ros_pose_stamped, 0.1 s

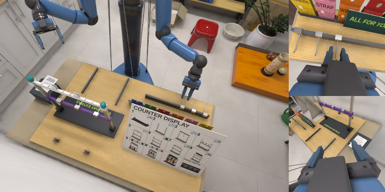R 416 -313 1112, 65 51 -56, 61 -79 0, 94. L 483 467 924, 58 -10 -81, -17 -99 -1, 26. Base. Camera 985 257 1763, -48 -4 -88, -18 98 5
right_pose: {position: {x: 0.4159, y: -0.3132, z: 1.1118}, orientation: {x: -0.836, y: -0.285, z: -0.443, w: 0.152}}
right_gripper: {position: 0.0936}
left_pose: {position: {x: 0.4833, y: 0.4666, z: 0.9241}, orientation: {x: 0.947, y: -0.081, z: 0.311, w: 0.024}}
left_gripper: {position: 0.0257}
base: {forward: 0.0000, left: 0.0000, turn_left: 0.000}

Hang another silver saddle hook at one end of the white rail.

right_pose: {position: {x: 0.4162, y: -0.3133, z: 1.1118}, orientation: {x: -0.836, y: -0.285, z: -0.443, w: 0.152}}
left_pose: {position: {x: 0.4864, y: 0.4662, z: 0.9198}, orientation: {x: 0.947, y: -0.081, z: 0.311, w: 0.024}}
base: {forward: 0.0000, left: -0.0001, turn_left: 0.000}
